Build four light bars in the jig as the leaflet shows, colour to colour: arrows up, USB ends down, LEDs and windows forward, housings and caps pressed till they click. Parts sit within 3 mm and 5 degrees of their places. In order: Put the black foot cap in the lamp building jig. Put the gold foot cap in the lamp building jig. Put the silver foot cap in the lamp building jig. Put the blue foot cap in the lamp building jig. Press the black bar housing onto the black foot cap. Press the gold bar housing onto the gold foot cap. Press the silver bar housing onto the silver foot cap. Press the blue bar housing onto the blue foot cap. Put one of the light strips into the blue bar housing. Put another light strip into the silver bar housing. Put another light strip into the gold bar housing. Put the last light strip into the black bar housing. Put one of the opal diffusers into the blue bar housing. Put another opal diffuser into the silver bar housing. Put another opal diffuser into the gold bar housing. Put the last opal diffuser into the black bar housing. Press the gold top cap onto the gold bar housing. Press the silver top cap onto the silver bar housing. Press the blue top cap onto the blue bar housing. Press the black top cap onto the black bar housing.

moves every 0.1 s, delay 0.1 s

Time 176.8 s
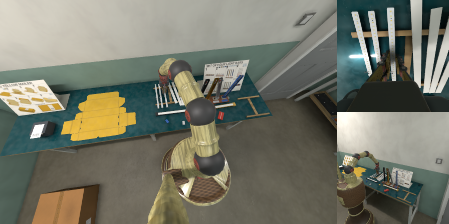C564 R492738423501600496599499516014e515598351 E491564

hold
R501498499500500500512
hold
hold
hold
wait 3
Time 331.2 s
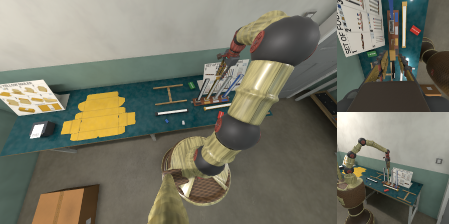C564 R596653400500600499516499401032e564538310 E491564

R474482466500496500500
R468494460500495500500
R465507457499492500500
R465517458499488500500
R465525460499483500500
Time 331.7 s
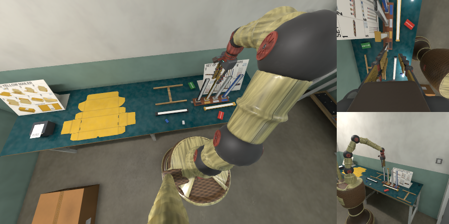C564 R582647383501600500524500403036e556529294 E491564

R466530462499480500500
R468534464499478501500
R469537466499476501500
R470540468500476501500
R471542470500476500500
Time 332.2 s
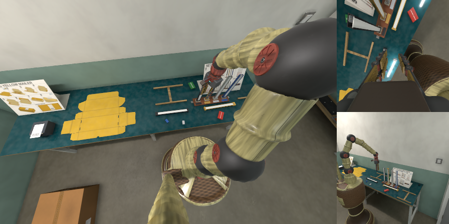C564 R564665364501600499559499419036e550528285 E491564

R472544473500476500500
R473546475500476501500
R474548477500476501500
R476549479500476501500
R477550481500476501500
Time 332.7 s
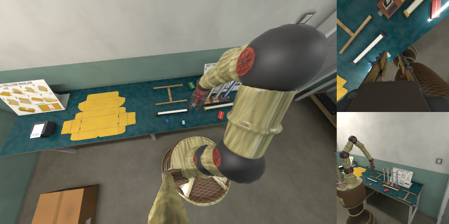C564 R549690350502600499588498453036e546533293 E491564

R478552483500476501500
R481552486500478500500
R484549488500480500500
R488541492501485501500
R492533495501490501500
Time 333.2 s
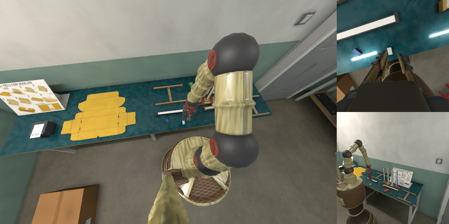C564 R538718341502600499600498494036e540548313 E491564

R496521498501494501500
R499511498500496501500
R501503499
R501500499
hold
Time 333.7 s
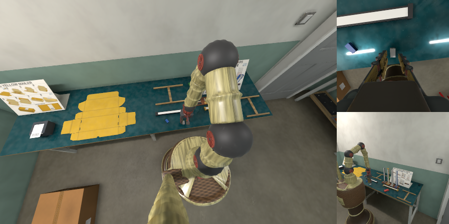C564 R536729339501600499600499506036e538557322 E491564

hold
hold
hold
R502499500
hold
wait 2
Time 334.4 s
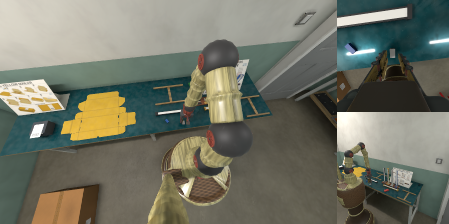C564 R536729340501600499600499506036e538557322 E491564

R501501500
R501503500
R501507500500501500500
R501510500
R501512499
R501512499501500500474
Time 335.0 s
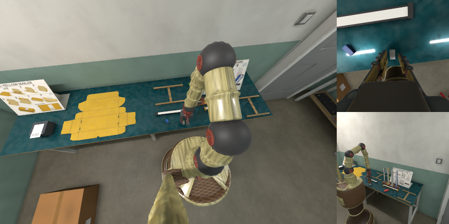C564 R536732340501600499600499505036e538560325 E491564

R501509499
R500505499
Re499503513
hold
R501499500
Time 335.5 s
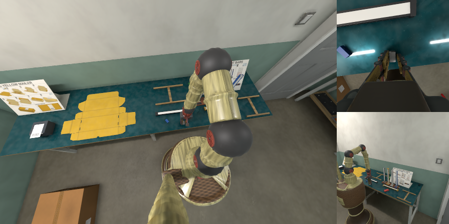C564 R536737340501600500600499505022e537564325 E491564

hold
hold
hold
R501495499
R502490500500501500500
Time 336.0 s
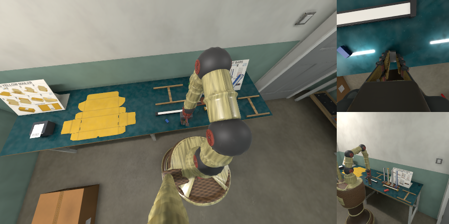C564 R536737340501600500600499505019e538564326 E491564

R506479501500502500500
R512469502500504500500
R520458504500506500500
R527451506499508500500
R533448509499510500500
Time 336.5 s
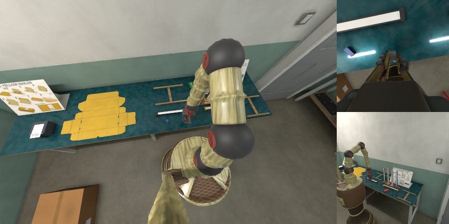C564 R541724341501600500600499499019e542553319 E491564

R537447511499512500500
R539448514500512499500
R539449516500512499500
R539450518499511499500
R540451520499512499500
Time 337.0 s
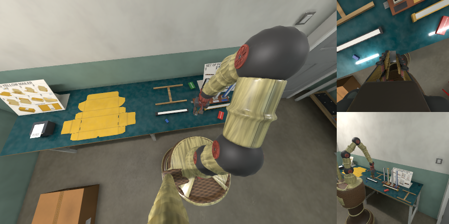C564 R559697348500600500598500479019e551536298 E491564

R541452522499514499500
R540453523499517499500
R540454525500520499500
R540456528500523499500
R540457531500524499500
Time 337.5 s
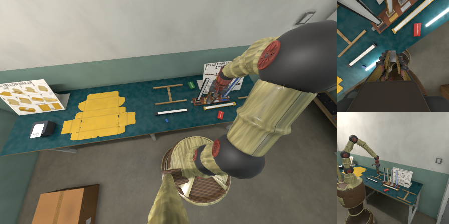C564 R579672360500600500588500452019e556530289 E491564

R539460533500524499500
R539463535500524499500
R538466538500523500500
R538470542500522500500
R536477544500522499500
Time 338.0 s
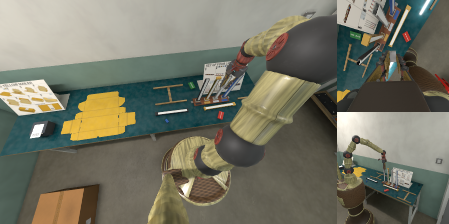C564 R600652379500600499559499419019e563531296 E491564

R533489544501522499500
R528500542501521499500
R520510533501518499500
R513516523501513499500
R506514512501509499500
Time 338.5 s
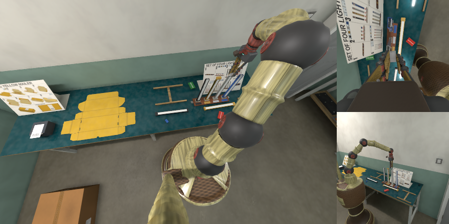C564 R616649401500600498524498403019e573542313 E491564

R502509503501506500500
R499504499501503500500
hold
hold
hold
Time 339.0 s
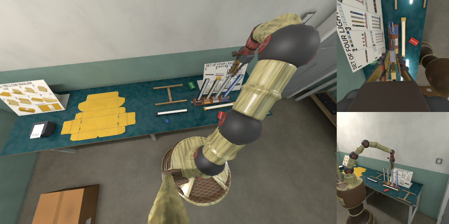C564 R618653404500600499515499401019e575545317 E491564

hold
hold
R498498498
hold
R498498498
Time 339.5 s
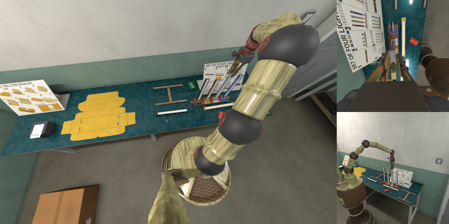C564 R618654404500600499515499401019e575545317 E491564

hold
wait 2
R499499499501500499500
R498501499501501498500
R498503498
R499504499
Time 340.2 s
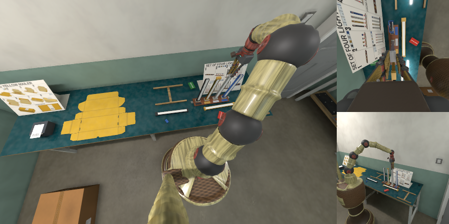C564 R618655404501600499514499401019e574545317 E491564

R499504499
R499504499
R499503498
R499503498
hold
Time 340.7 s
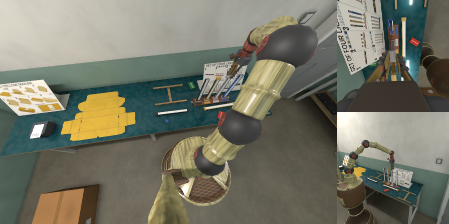C564 R618658404501600499514499401019e574546317 E491564

hold
hold
R499504499
R499508498
R498511497
R499514497
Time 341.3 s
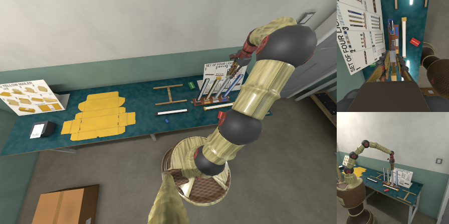C564 R618658405501600500514499401019e575546318 E491564

R499517497
R499520497
hold
R498519497
R499511497
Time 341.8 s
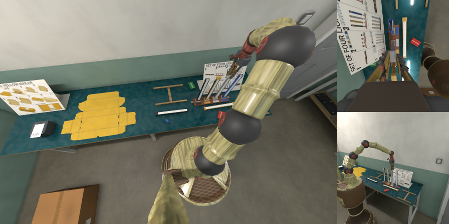C564 R619658406502600501514501401019e576546320 E491564

R500504497
R500502497
hold
hold
hold
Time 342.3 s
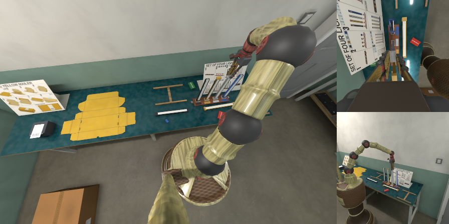C564 R618658405501600500514500401019e575546318 E491564

R499502497
R499498499500500500500
hold
hold
hold
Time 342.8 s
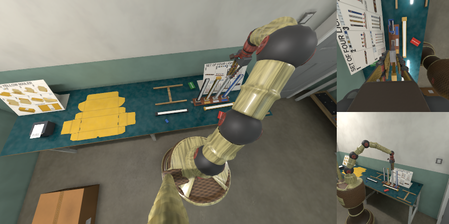C564 R618658405501600500514500401019e575546318 E491564

R499498498500500500513
hold
hold
hold
hold
hold
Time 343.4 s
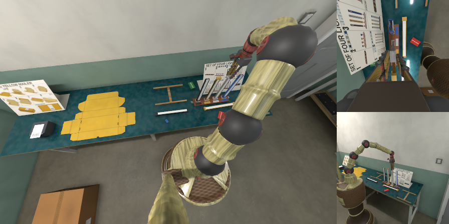C564 R618658404501600500514500401024e575546318 E491564

hold
hold
R499497498500500499500
R499494498
R496484497500498499500
R492474495500495500504
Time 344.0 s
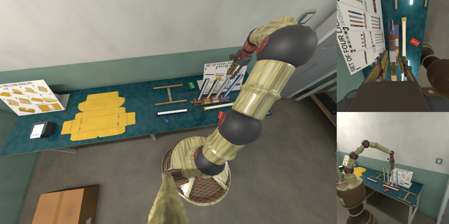C564 R618657404502600500514499401032e574545317 E491564

R483467490500490500500
R473467485500485500500
R461474480500481500500
R452483476499479500500
R447493473499477500500
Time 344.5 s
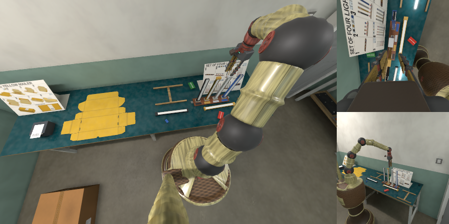C564 R607643399502600501535500406036e566537307 E491564

R445500473499476500500
R445507472499476501500
R445511472499477501500
R445514472499476501500
R446517472499476501500
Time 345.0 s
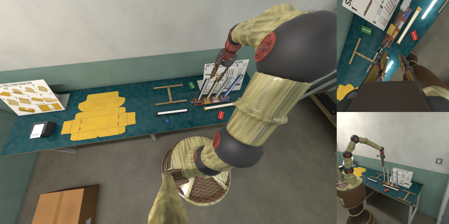C564 R578644385502600501571499430036e554529293 E491564

R447521473499475501500
R448524473499475501500
R449525474499475501500
R451527474500474501500
R452530475500473502500
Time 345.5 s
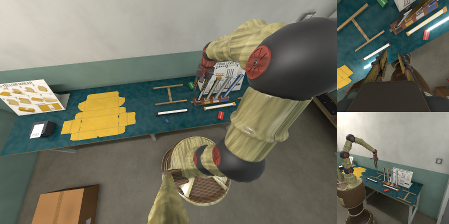C564 R548658370502600500597498474036e545527284 E491564

R453532475499474502500
R454535476499474501500
R456537477500474501500
R458539477500475501500
R460542478499477502500
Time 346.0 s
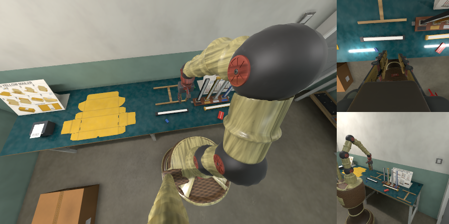C564 R526674359502600500598498518036e539530287 E491564

R463545480499481502500
R466548482500485502500
R470550483500489501500
R474553484500492501500
R479554488500494502500
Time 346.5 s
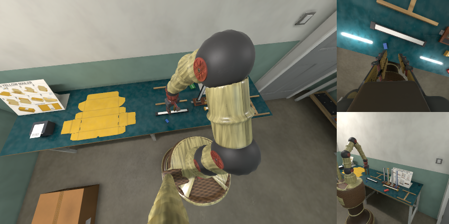C564 R507699348502600499587499549036e527539300 E491564

R485553491500496502500
R490546494501498501500
R495537496501499501500
R498524497501498501500
R501513499500498501500
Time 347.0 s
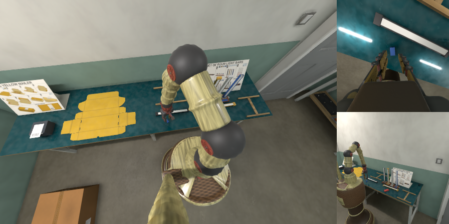C564 R499725344501600499583499556036e514556315 E491564

R501504500
hold
hold
hold
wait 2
R502499500
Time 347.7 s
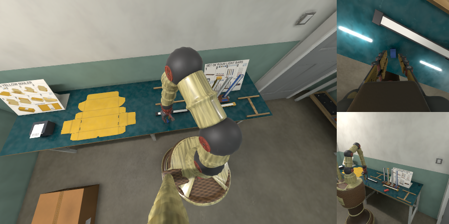C564 R499729344501600499582500557036e513559318 E491564

hold
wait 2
R502500499
R502503499500499500500
R501507500
R501511500500499500500
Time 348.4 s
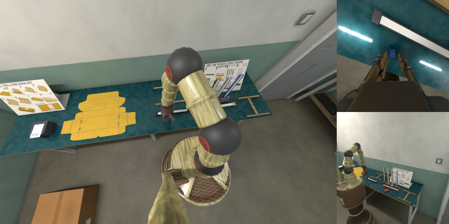C564 R499730344501600499582500558036e513561320 E491564

R501513499
R501512499501499501474
R501508499
R501504500500500500500
R501501500
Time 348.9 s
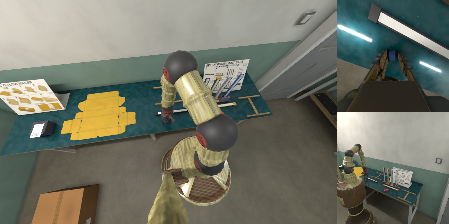C564 R499736344500600500581500559036e511565322 E491564

hold
hold
hold
hold
hold
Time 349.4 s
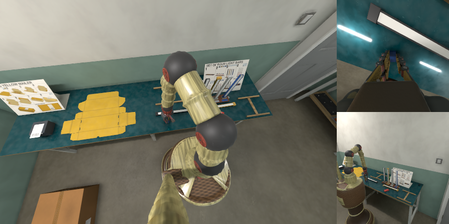C564 R499737344501600499581500558020e511566323 E491564

R501495499
R501489499
R504479501500501500500
R508468503500502500500
R514458505500504500500
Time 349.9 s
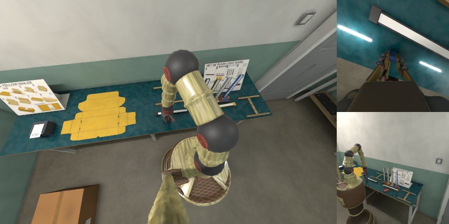C564 R500733344500600500581500558019e513562320 E491564

R520451509500507500500
R526447512500508500500
R531447514499509499500
R535448516499511499500
R537449517500512499500
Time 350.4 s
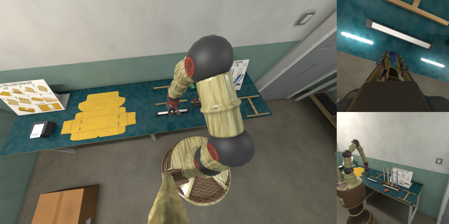C564 R512705351500600500589501546019e530541304 E491564

R539451517500511499500
R540452518500511499500
R542454519500512499500
R543456520499513499500
R545457520499514499500
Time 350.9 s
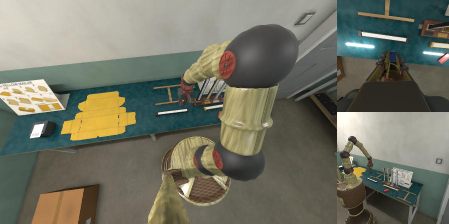C564 R530682360499600500596501528019e540533293 E491564

R546458520500516498500
R547460521500519498500
R548462521500522499500
R550465522500524499500
R551467522500525499500
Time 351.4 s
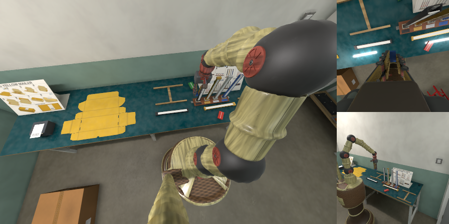C564 R554661371499600500600501496019e548529287 E491564

R552469523500526499500
R554471523500526499500
R555475523500526499500
R555479523500525499500
R556482523500525499500
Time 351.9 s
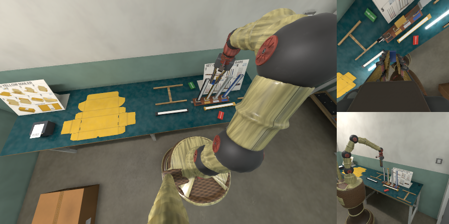C564 R581645383499600499587500451019e555529293 E491564

R557485523500525499500
R557490524500524499500
R557495524500523499500
R556502523501523499500
R555508522501523498500
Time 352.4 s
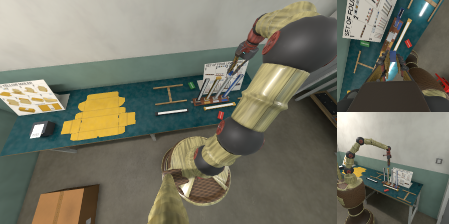C564 R611639396499600498557499418019e569537307 E491564

R552515520501522498500
R546521518501520499500
R535523514501516499500
R524521509501511499500
R512515504501507499500
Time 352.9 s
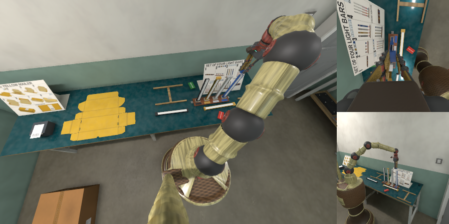C564 R637648406499600499522499403019e584551320 E491564

R504509500500504499500
R500504499500502499500
hold
hold
hold
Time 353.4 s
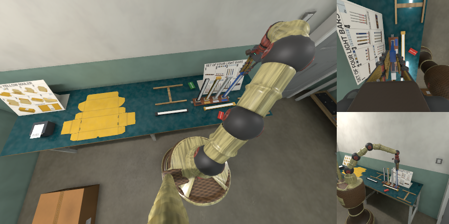C564 R641654408500600499515499401019e586554323 E491564

hold
hold
R497497498
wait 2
R499498498
hold
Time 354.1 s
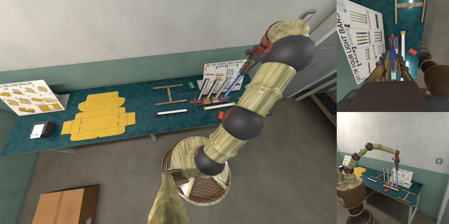C564 R640653407500600499515499401019e586554322 E491564

hold
R498500499
R498502499
R498504499
R499504499
R499503498
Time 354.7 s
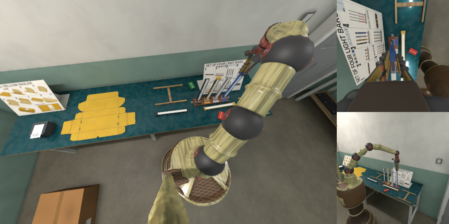C564 R640655408500600499515499401019e586554323 E491564

R499503498
R499503498
R499504499
R499502499
hold
